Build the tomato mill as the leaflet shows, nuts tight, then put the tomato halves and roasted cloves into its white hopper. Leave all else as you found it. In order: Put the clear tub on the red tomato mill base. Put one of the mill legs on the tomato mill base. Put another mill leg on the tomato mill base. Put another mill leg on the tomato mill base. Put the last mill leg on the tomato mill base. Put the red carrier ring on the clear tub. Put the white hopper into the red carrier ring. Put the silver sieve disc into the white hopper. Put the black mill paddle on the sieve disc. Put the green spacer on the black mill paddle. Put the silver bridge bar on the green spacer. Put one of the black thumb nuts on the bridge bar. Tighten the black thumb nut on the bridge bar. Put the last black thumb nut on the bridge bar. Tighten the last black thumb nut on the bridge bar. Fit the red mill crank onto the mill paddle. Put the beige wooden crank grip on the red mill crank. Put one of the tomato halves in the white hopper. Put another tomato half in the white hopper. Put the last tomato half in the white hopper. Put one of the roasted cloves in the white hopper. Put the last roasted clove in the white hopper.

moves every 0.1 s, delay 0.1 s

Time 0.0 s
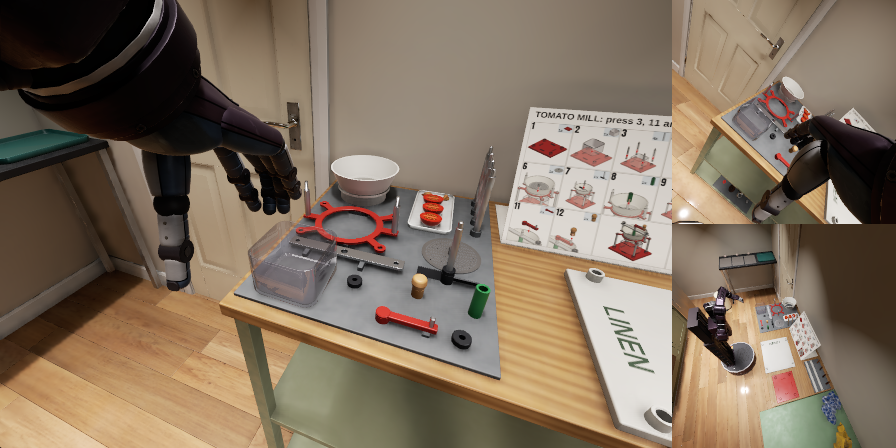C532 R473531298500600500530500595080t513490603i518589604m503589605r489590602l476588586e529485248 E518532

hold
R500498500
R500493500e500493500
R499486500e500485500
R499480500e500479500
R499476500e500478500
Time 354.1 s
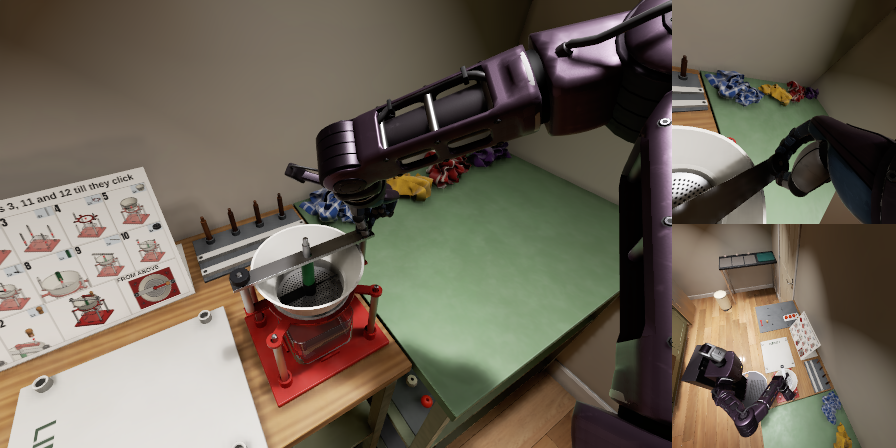C541 R506585348500600500566500575015t504526603i518554605m506554604r492534548l482534544e545509305 E486541

R501498499500554499500t513533484i499483493m498484492e440487495
R500498499500534500500t503513496i499494498m500495498l501500500
R499499500500508500500t497499499i498501500m501501500l500499501
R500499499500478500500t498497499i498503500m501503500
R500498498500456500500t498496499i499505500m501505500e527489490
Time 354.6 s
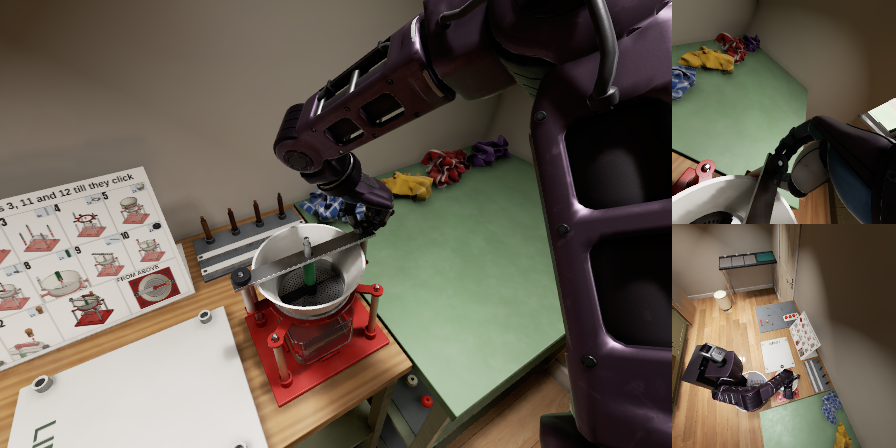C541 R506584348500600500589500546020t504523603i519556605m506556605r492535548l482534544e532505303 E486541

R500499497500445500500t504493500i500509500m500508500r500499503l500499503e545497493
R499500498500443500500t507493501i501506500m500506500e564515500
R498500499500443500500t508496502i501501501m499502501e576535505
R499500499500443500500t505500501i501498500r500500504l500501503e577550503
R499500499500444501500l501500503e570557498
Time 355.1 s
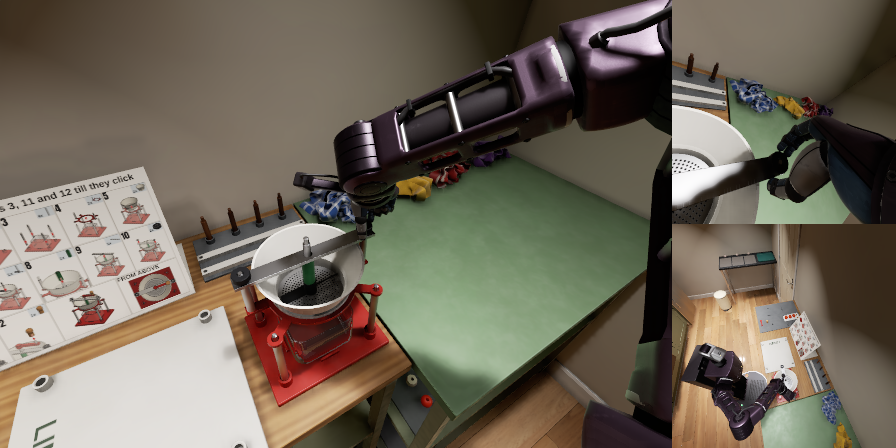C541 R505584348500600499507501600033t511516604i520562606m505562605r492533551l482533547e563515303 E486541

R500500499500445501500m500499500e554549492
R500499500501447500500t501501500r500500502
R500499500501451500500l500500501
R499499500500452501500e515525497
R499500500500453501500e508533505
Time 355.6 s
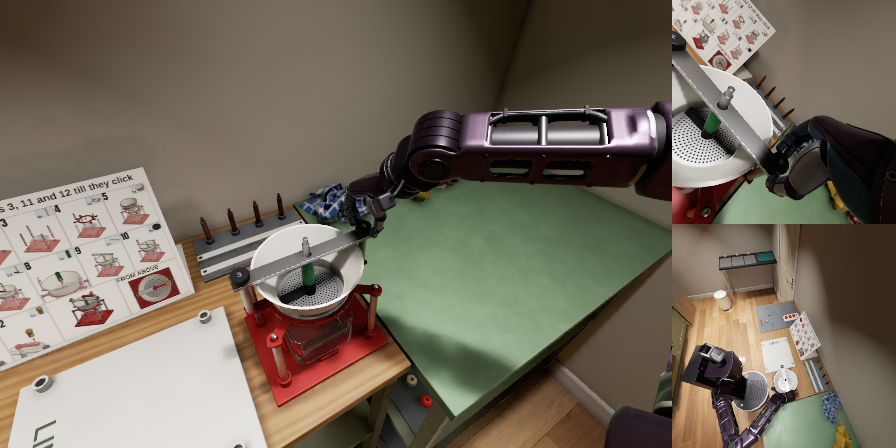C541 R506584348501600500424501565031t512518604i520561605m505561605r492533555l482533550e581533300 E486541

R500500500499452501500
R500501500499449500500
R498500499500445500500t500504500i500496500m500495499
R498500499500443500500m500495499
R498500499500450501500i500496500m500495500e467501521
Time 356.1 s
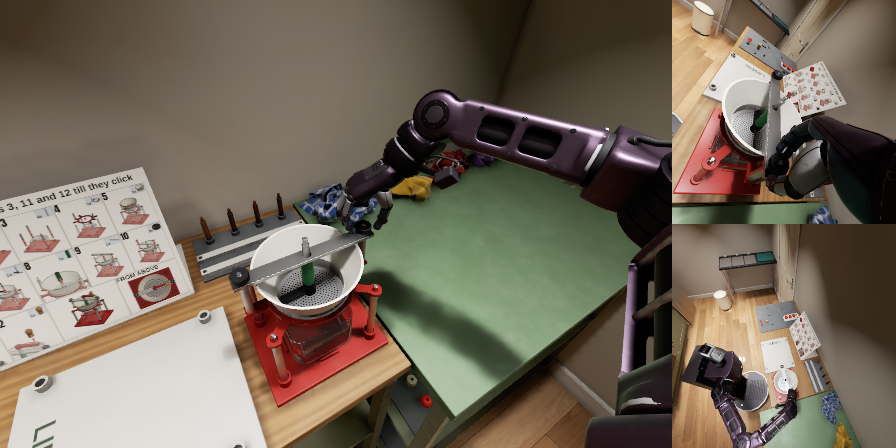C541 R506584348501600500401501485027t512519604i520559605m505559605r492533555l482533550e576543306 E486541

R499500499500470501500t500503500i500496500m500501500
Rt500499500i500496500
R500499498500498499500i500498500m500502500
Rt501512497i499495498m500493498
Rt502526491i498489496m499486495r500500498l500500498
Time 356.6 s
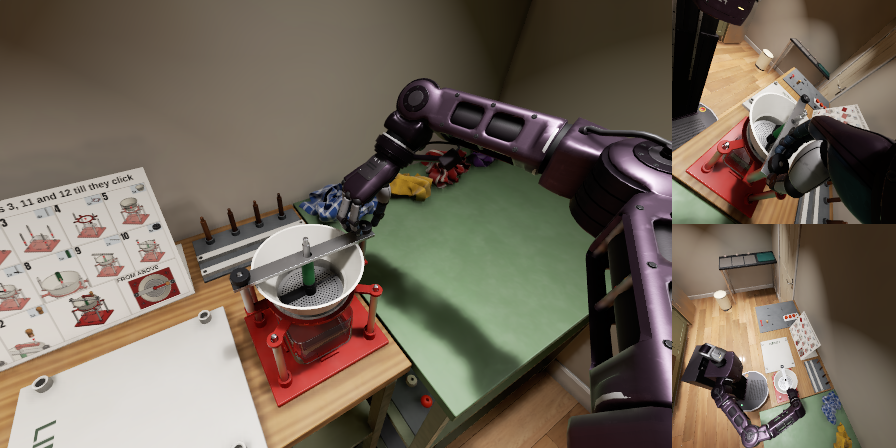C541 R506584348499600500413499450023t513521604i520555605m505558605r492533555l482533550e567543312 E486541

Rt502522493i499490497m499488496l501500498
Rt502523492i499489496m499489496r500500497
Rt502526490i498486496m500487495l501500498
R498499499t502530487i498484495m500485494r500500498
R497499499t502531486i497484494m500485493r500500498l500500498
Rt502534484i497482493m500482492r499500498l500500498
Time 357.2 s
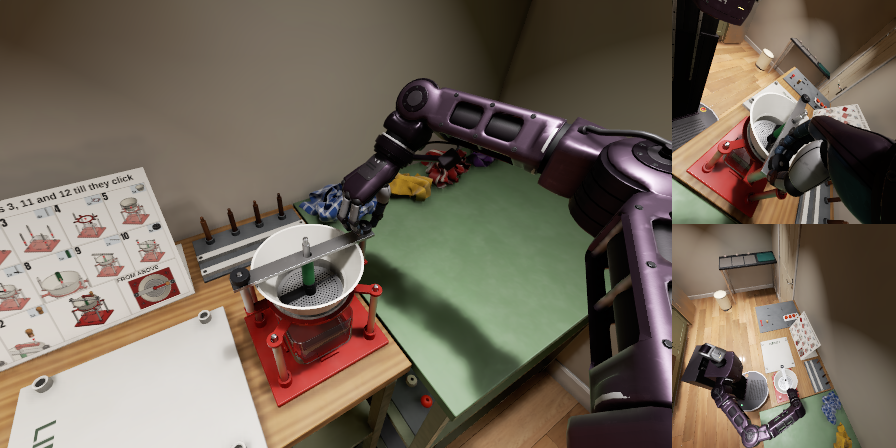C541 R506584348500600500413500450019t514523604i520554605m505555605r492533552l483533547e567543312 E486541

Rr499500498
Rt503537481i498481492m499481491r500500498l500500498
Rt504540478i498480491m497479490r500501498l500501498
R499499499501516499500t506543474i497479490m497477488e513496492
R499499499501539499500i495481491
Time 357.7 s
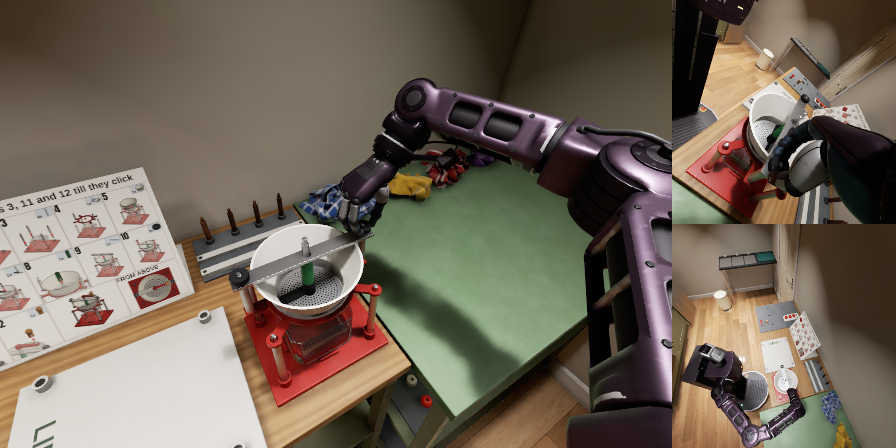C541 R505584348500600500413500450018t512523604i522551605m507555605r492533549l482533544e567543312 E486541

R499499499501553500500i493483492r500501499l500501499e533489476
R499499501500557501500t510542475i497480491
R499499502500554501500
R499499502501549501500e510479485
R500499501501547501500t503540476i502477490r499501499l500501500
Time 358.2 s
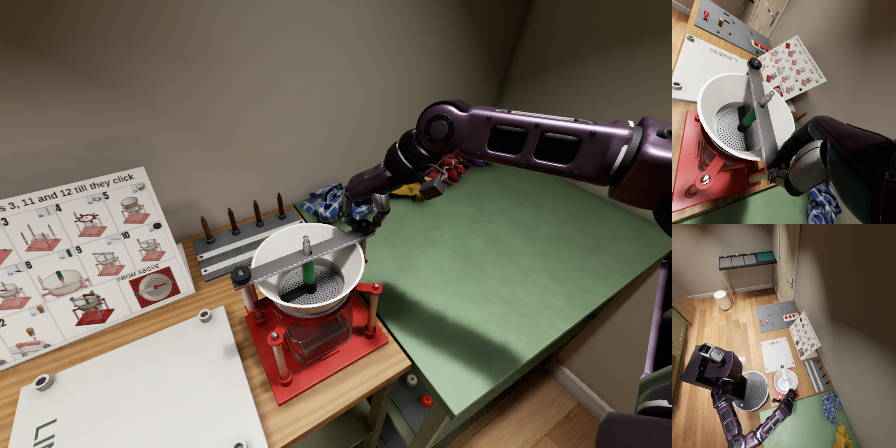C541 R505584348501600500409501542016t517525604i514553605m503554605r492535547l482535543e581534301 E486541

R501499500500546500500e498493499
R501499499500547500500t497539477i501476489
R500499499500551500500i496479490r500501500
R499499500500555500500i495483492m501476487e469481515
R500499500500557500500e455467514
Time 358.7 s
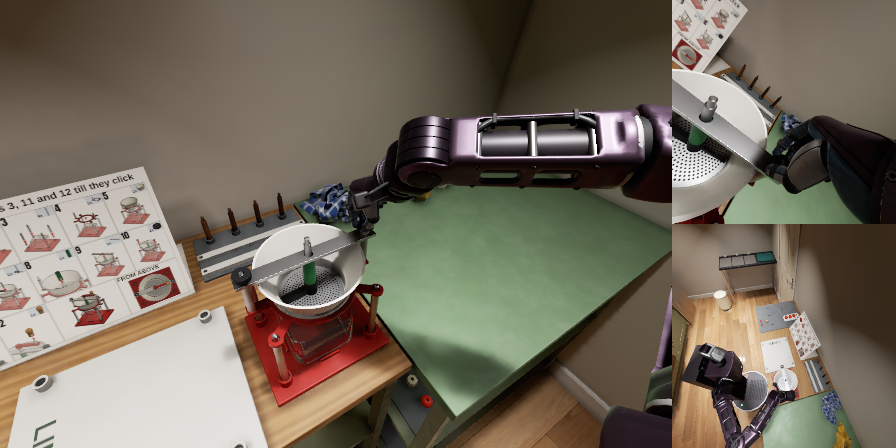C541 R505584348500600499465501594013t518527603i521551605m503555605r491536547l482535543e577530302 E486541

R501500499500558500500t498537477m501475486e442454508
R501500498500558499500i494486493e431451501
R501500498500558499500e426457495
R502500498500557499500e428469492
R503499497500556500500t501532483i496487495m500476488e439486496
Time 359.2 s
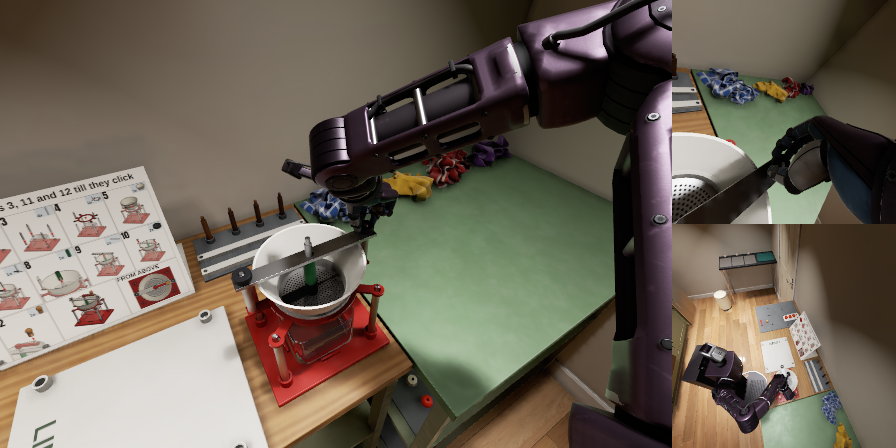C541 R506584348500600500563500577013t515527603i521549604m504557605r491536547l482535543e547509305 E486541

R502499496500538500500t499515495i499494498m500489496
Rt501499500i501500500m501500500
R501500496499484501500t501497500i501503500m501503500
R501500496499459501500t500496499i501505500m501505500e525490491
R500500496499446501500t498493500i500510501m501508500r500498502l500498502e540493491
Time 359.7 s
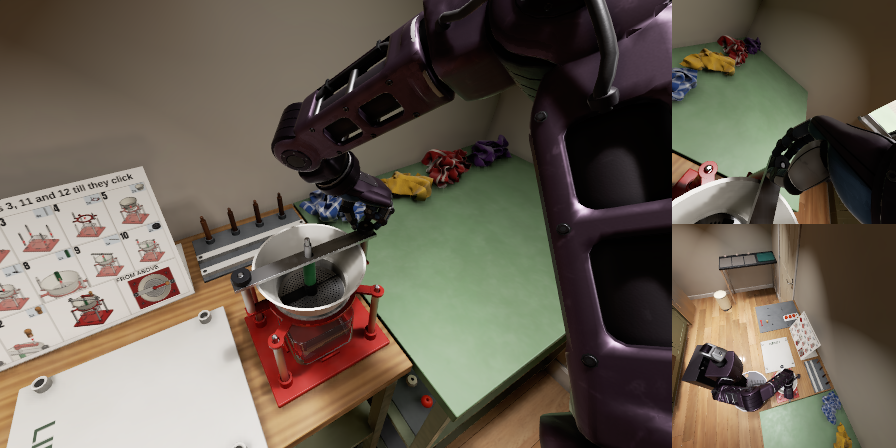C541 R506584348500600500587500550018t517524604i522551604m504559606r491536547l482535543e535504302 E486541

R499501496499443500500t495493500i499511500m501504499r500498503l500499502e560511500
R498501498499442501500t495494501i497509501m501500500r500498506l501498505e576533506
R498501500500442501500t497498501i498503501l500499502e579549504
R498500499500442501500t499501500i499500500l501498503e573558499
R499499499500444501500t500502500m500499500r500500502l500499502e557552493
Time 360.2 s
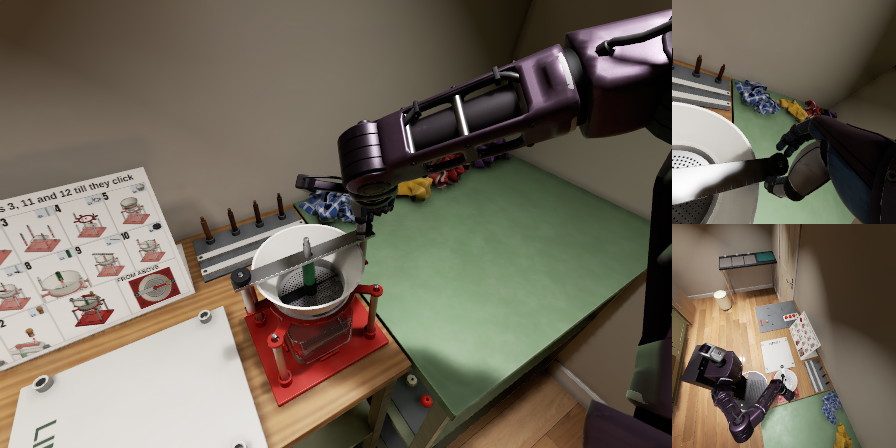C541 R505585348501600499502501600034t512516604i520563606m505562606r492534553l482533547e568521303 E486541

R499499499501446501500i500499500r500500502l501499502
R499499499501449501500
R499499499500451501500l500500501
R499499500500452502500r500500501e510528502
R499499501500452502500e502532509
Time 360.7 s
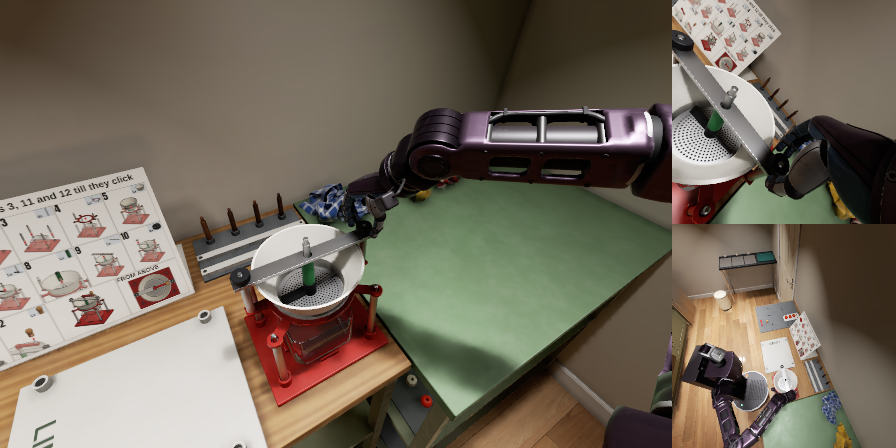C541 R505585348502600499421502561031t513517604i520561606m505562606r492534555l482532549e581535301 E486541

R500500501500448501500l500501501
R499499500500445501500t500505500i500494500m500494500
R498499499500444501500
R498500499500448501500i500494500m500494500e466502522
R498500499500466501500t500499500i500493500m500494500
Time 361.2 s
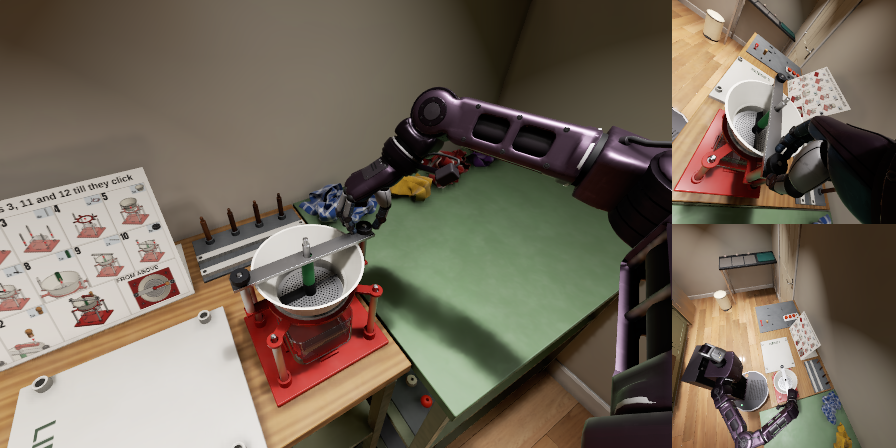C541 R505585348500600500405500469024t513520605i520556606m505557606r492534556l482533550e569544311 E486541

R498499499501490500500i500494500m500494500e492493503
R500499498501520499500i499499500m500494500
R501499499501544499500i499500499
R502500499500555500500t502520495i498489496m500492496r500500499l501500499e534490475
R501500499500557500500t505536486i497480492m499484490r500500497l501500498
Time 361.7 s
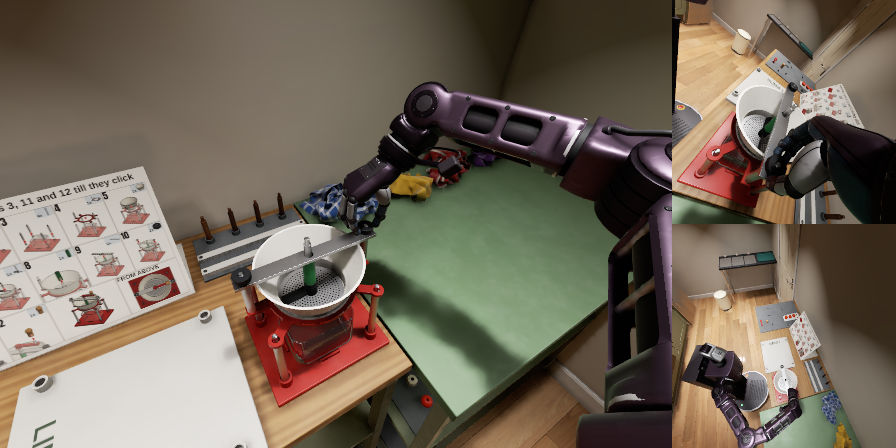C541 R505584348501600500401501490022t512518605i520554606m505552607r492534556l482533550e577540306 E486541

R500499498500553500500t507545476i496473488m498476485
R499499498501549501500l501500498
R499499497501547501500t509543475r500500498l500500498
R499499497501547501500r500500498e496489499
R498499497500548500500i496473487m498476486r500500498l500500498
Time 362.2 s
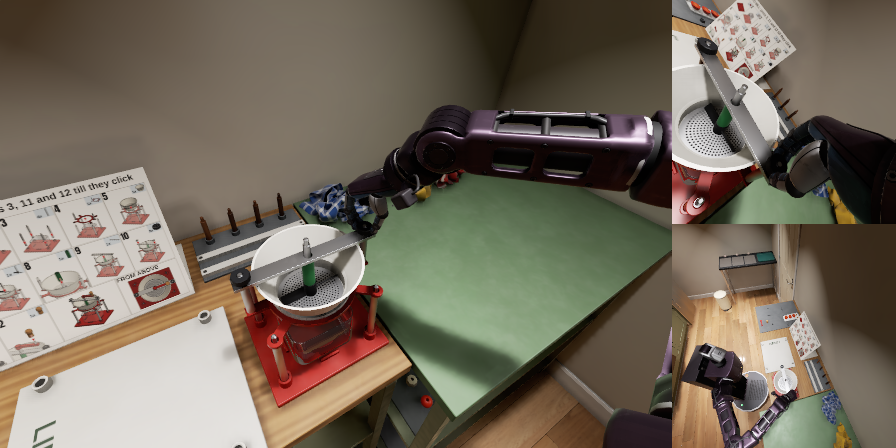C541 R506585348500600500432501573017t510522604i520552606m506552605r492534552l482533547e580532300 E486541

R498499497500552500500
R497499497501556500500t510542476r500500498l500501498e464477515
R497499497501556500500e450462512
R497500497500557499500e437451505
R497500498500558499500r500501498l500501498e427451499
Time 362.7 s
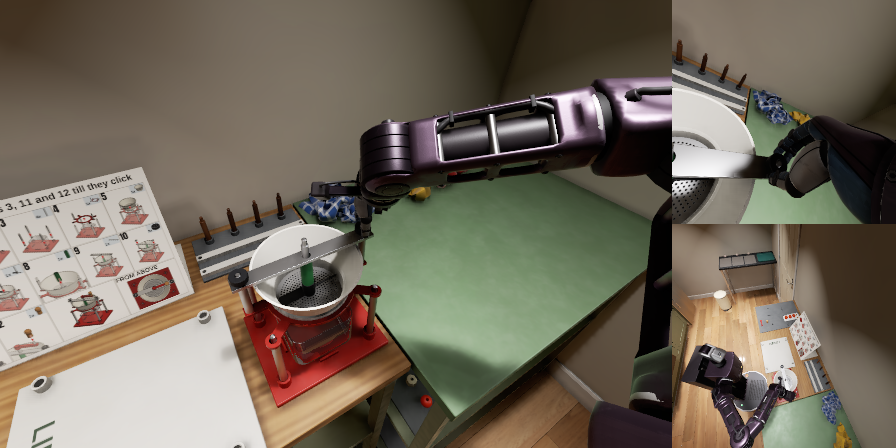C541 R505585348499600499511501599017t511522604i520553606m505552605r492533550l482534545e565522305 E486541

R497499498501552499500t506532487i497480492m499483491l500500499e431462494
R497499499501531499500t502510498i499494498m500495498r500500501
R498499499501506500500t500499500i500501500m500501500r500499501l500500501e489493497
R499499499500477500500t500497500i500503500m501503500l500500501
R498500499500455500500t500495500i500506500m500505500r500500501e544508495
